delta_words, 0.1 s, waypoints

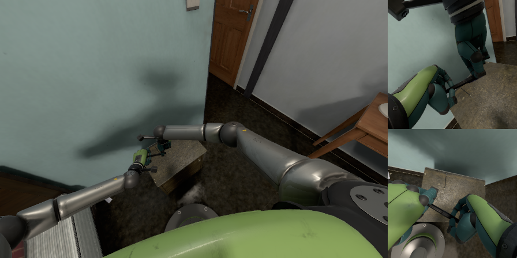R -187 727 336, 1 87 -50, -19 49 85, 0, tips 16 35 106, 19 55 108, 7 45 63, -10 43 56, -22 41 51. L -260 729 327, 13 92 38, 21 34 -91, 0, tips 16 -37 106, 19 -55 108, 6 -45 63, -10 -43 56, -22 -41 51. Camera 949, 0 81 59, 100 0 0

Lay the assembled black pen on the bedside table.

R right 5 up 1 away 1 tipleft 1t504522485i505479484m500499501r500499500l500500500 L right 1 down 1 tipaway 0 open 1t504478485i505521483m500500500r500500501l500500500
